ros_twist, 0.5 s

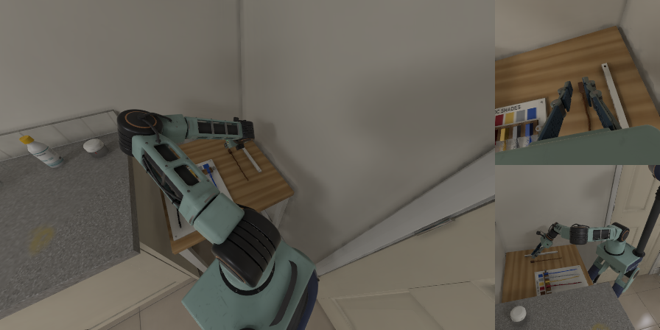R 469 -394 80, 61 -25 -75, -38 -92 -1, 27. Base. Camera -31 74 692, 41 -51 -76, -78 -63 0

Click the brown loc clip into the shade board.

twist: {linear: {x: 0.003, y: -0.004, z: -0.010}, angular: {x: 0.00, y: 0.00, z: 0.01}}
gripper: {position: 0.027}
cmd_vel: {linear: {x: 0.000, y: 0.000}, angular: {z: 0.000}}
